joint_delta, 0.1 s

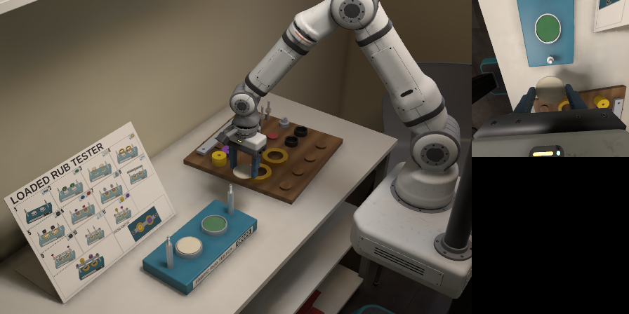R joints -21 30 115 -1 35 -68, 504 172 168, 0 -1 -100, 100 0 0, 61. Torso joints 537. Base. Camera -286 1307 1203, 47 -66 -58, -81 -59 1

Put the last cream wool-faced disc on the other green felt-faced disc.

R442513448505539554491 B500500500
